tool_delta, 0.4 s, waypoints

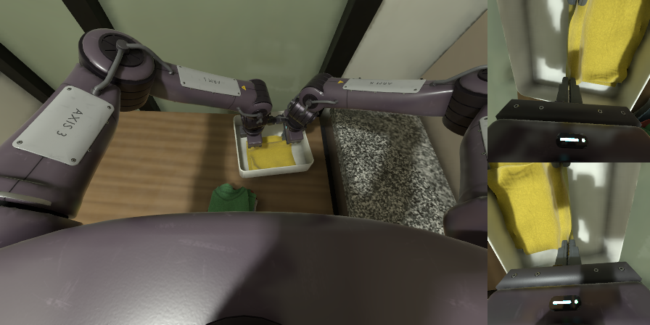R 160 645 423, -6 97 22, -12 -23 97, 3. L 32 645 408, 1 97 23, 12 23 -97, 3. Base. Head 0 64. Camera 724, 0 90 43, 100 0 0

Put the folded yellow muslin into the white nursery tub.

R497513520498500500502 L502488520502500500501 B500500500
